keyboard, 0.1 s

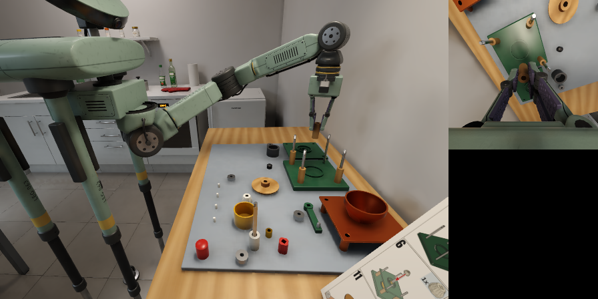R 290 232 621, -2 100 -1, -90 -1 44, 18. Base. Camera 429, -2 45 89, 100 4 0

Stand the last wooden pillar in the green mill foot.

> d14 r4 w6 x9
